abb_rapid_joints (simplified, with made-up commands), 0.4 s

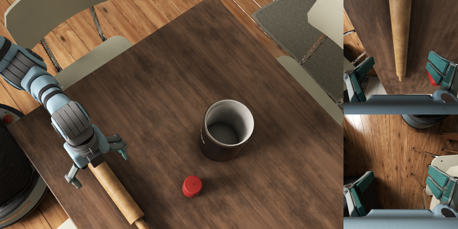R joints 31 0 66 0 -96 0, 454 -212 702, 0 0 -100, 0 100 0, 120. L joints 32 23 89 23 -106 -1, 483 340 834, 26 0 -97, 0 100 0, 120. Torso joints 302. Camera 751 299 1836, -26 25 -93, 62 79 4
T_ROB_R: MoveAbsJ [30.8,0.0,65.7,0.0,-96.5,0.0], v10, fine, tool0;
T_ROB_R: g_MoveTo 119.9;
T_ROB_L: MoveAbsJ [31.6,23.2,89.3,23.0,-106.0,-0.6], v10, fine, tool0;
T_ROB_L: g_MoveTo 120.0;
Set_torso [302.3];

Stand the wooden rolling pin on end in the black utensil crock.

T_ROB_R: MoveAbsJ [30.8,0.0,65.5,0.0,-96.3,0.0], v10, fine, tool0;
T_ROB_R: g_MoveTo 120.0;
T_ROB_L: MoveAbsJ [29.7,22.0,85.4,21.6,-100.4,-2.0], v80, fine, tool0;
T_ROB_L: g_MoveTo 90.0;
